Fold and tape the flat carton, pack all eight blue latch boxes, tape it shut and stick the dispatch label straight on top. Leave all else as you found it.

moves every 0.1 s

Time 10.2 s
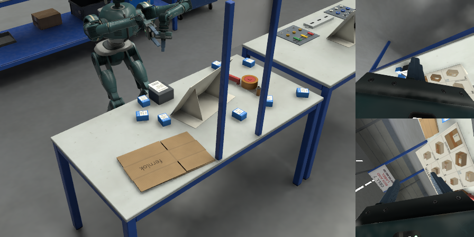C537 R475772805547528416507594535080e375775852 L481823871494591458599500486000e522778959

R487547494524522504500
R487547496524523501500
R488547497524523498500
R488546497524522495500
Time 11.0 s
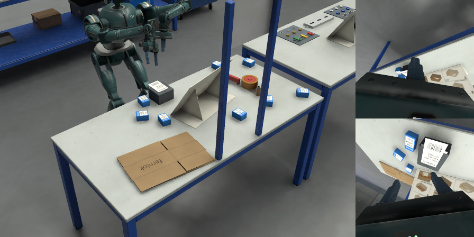C537 R466811803508578439555548568080e390786855 L481823871494591458599500486000e522778959

R491544498518522484500
R492543498516522482500
R493542498514522480500
R494541497512522479500
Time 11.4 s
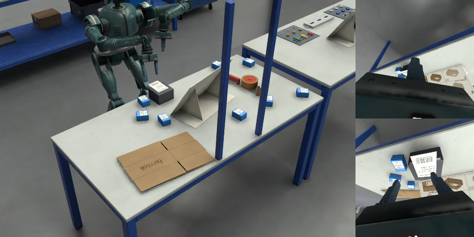C537 R462829803514588454584514552080e386797851 L481823871494591458599500486000e522778959

R495535497509519482500
R497519499505511490500
hold
hold
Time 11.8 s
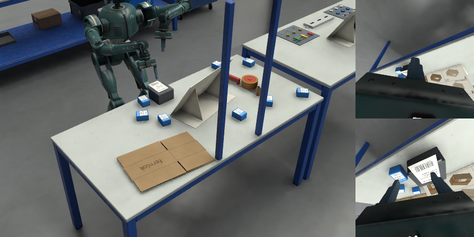C537 R462836802519588457592500540080e381805849 L481823871494591458599500486000e522778959

hold
hold
B502498500
B505495501
B508491501
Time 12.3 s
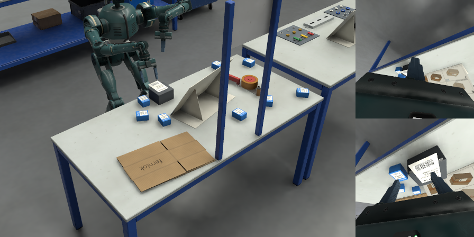C537 R461836801519588457591500541080e381804848 L481823870494591458599500487000e522778958

R500501499 B511488501
B513486502
B516483503
B519480503
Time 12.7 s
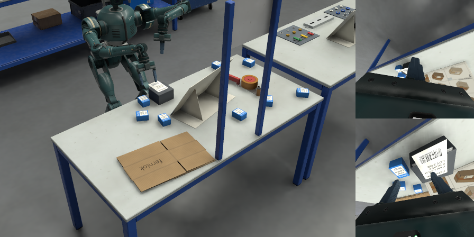C537 R460836792519588457591500541080e379804840 L479823862495590458599500487000e519778951

B521477503
B523475503
B526473504
B528471504
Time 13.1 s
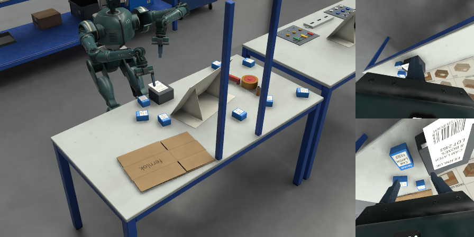C537 R458836778520588457591500542080e377804826 L476823848495591458599500488000e516778938

B530468504
B531466504
B533465505
B534464505
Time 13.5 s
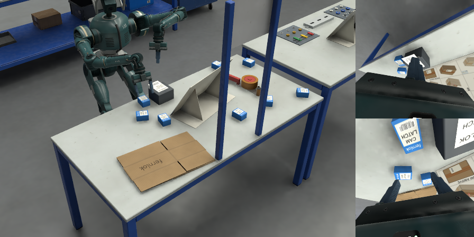C537 R455836760520588458590500543080e374804807 L473823830496591458599500489000e511778921

B536462505
B536461505
B537461505
B538460505
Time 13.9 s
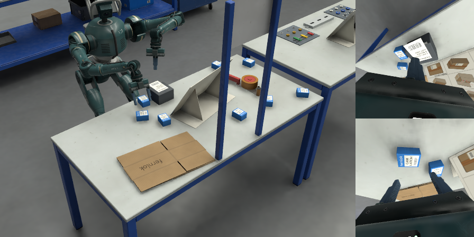C537 R453836739521588458589500545080e371804785 L469823809496591458600500491000e506778901

B538459506
B538459506
B537460505
B537461505
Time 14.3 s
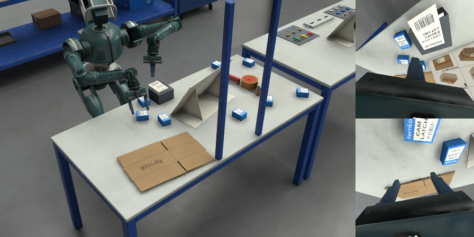C537 R450836717521588458589500546080e367804761 L466823787497591458600500493000e501778880

B537461505
B536462505
B535463505
B533465505
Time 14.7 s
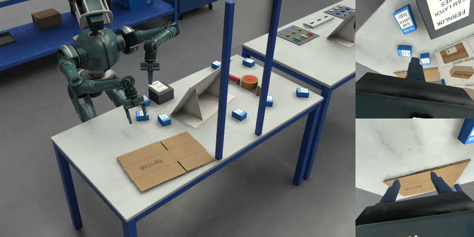C537 R448836696522588459588500547080e365804739 L463823767498591458600500494000e497778860

B532466505
B531467504
B529469504
B526472504
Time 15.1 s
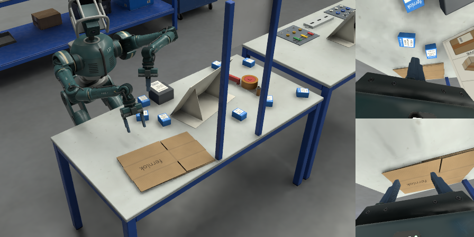C537 R447836679523588459587500549080e363804720 L460823749498591458600500495000e493778842

B524475504
B522477503
B520479502
B517482502
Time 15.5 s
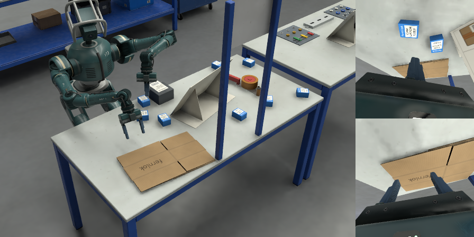C537 R446836666523588459587500549080e362804706 L459823737499591458600500496000e491778830

B514485502
B511487502
B508490501
B506494501
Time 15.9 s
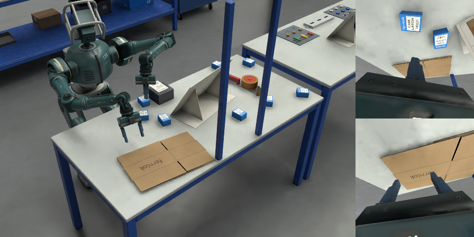C537 R446836660523588459587500550080e361804699 L458823731499591458600500497000e490778823

B503497501
hold
hold
hold
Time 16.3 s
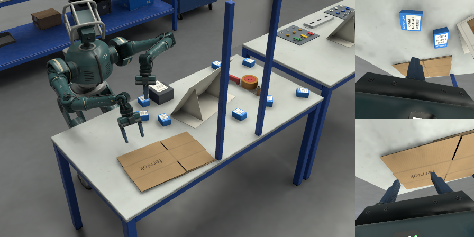C537 R446836660523588459587500550080e361804698 L458823731499591458600500497000e489778822

hold
hold
R511512487496500497500
R523524473491500495500
R528530468489500494500
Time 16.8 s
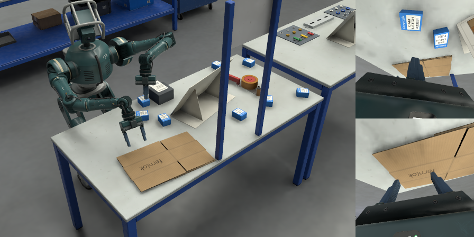C537 R450841654526585454587500550080e364807700 L458823731499591458600500497000e489778822

R527528469489499493500
R523527472490499494500
R520526476491500495500
R514523484494500497500
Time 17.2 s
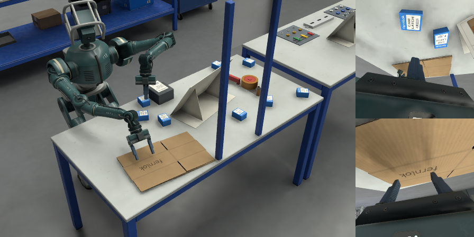C537 R461853642533575443586500550080e375812707 L458823731499591458600500497000e489778822

R508520492497500498500
R504518495
R502517497
R500513499
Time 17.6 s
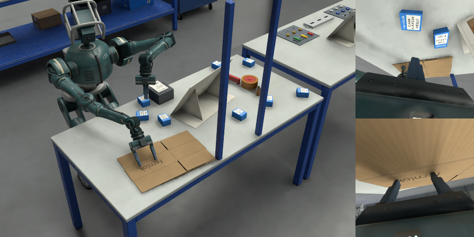C537 R463858640535573441586499550079e380814712 L458822731499590457600500497000e489778822

R499512500500500501500
R499512500
hold
hold
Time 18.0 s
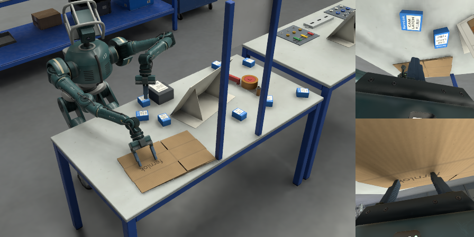C537 R463859640537572441586498551079e379815711 L458822731499590457600500497000e489778822

R490512497
R481512493501500504500
R473512491502500505500
R468512490502500504500e468505478
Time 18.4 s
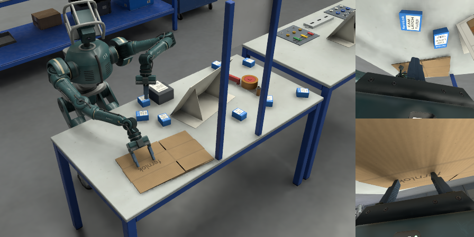C537 R459859638537573442585497552080e372816706 L458823731499590457600500497000e489778822

R464512491502499505500
R460512492503499506500
R457512496504499506500
R455512498504499507500
